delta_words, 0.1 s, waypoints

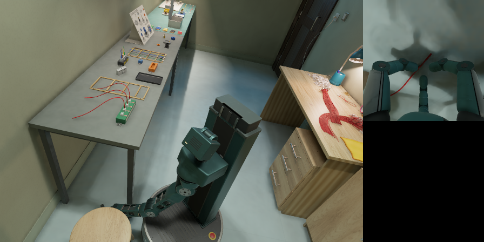R -264 1604 719, 0 100 0, 100 0 0, 26, tips 0 -22 137, 18 11 137, -18 11 137. Base. Camera 1620, 10 62 78, 99 -16 0

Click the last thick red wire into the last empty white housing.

R down 8 ccw 1 close 1t500500499i500500500m500499499 B500500500
